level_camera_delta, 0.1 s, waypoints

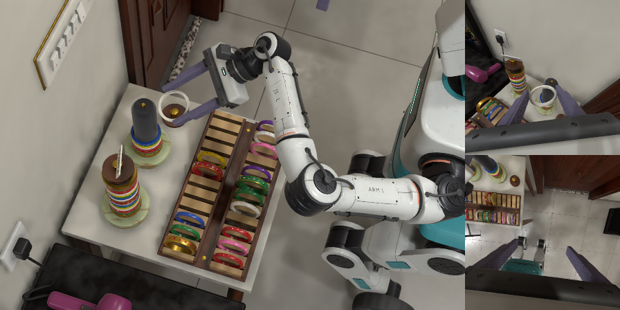R 284 1134 1013, 0 100 0, 34 0 94, 128. L -50 1281 779, -76 63 -14, -32 -18 93, 70. Base. Camera 1531, 5 89 46, 100 -6 0

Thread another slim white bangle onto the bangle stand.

R500500501 L450506512480520525491 B500500500
